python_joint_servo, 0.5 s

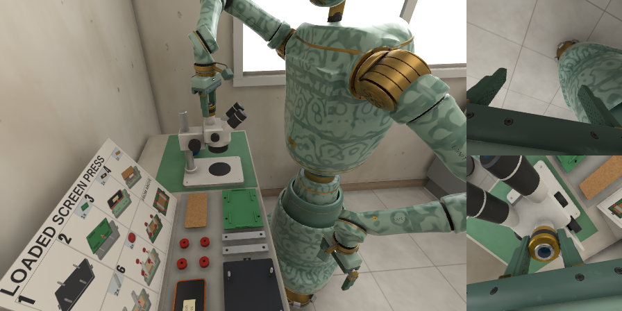R joints 135 18 -124 106 142 -75 129, 439 -75 1030, 0 0 -100, 62 78 0, 39. L joints -36 45 -15 115 40 -70 52, 137 337 624, 0 0 -100, 0 -100 0, 110. Torso joints 305. Base. Camera 536 637 1340, -20 -80 -57, -97 25 -2
right.servo_j([2.365, 0.311, -2.169, 1.858, 2.484, -1.308, 2.259])
right.gripper.move(0.039)
left.servo_j([-0.622, 0.785, -0.265, 2.016, 0.700, -1.219, 0.916])
left.gripper.move(0.110)
torso.move(0.305)
base.move(0.000, 0.000, 0.000)

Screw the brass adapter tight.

right.servo_j([2.464, 0.232, -2.308, 1.858, 2.580, -1.159, 2.755])
right.gripper.move(0.029)
left.servo_j([-0.622, 0.786, -0.265, 2.016, 0.702, -1.219, 0.916])
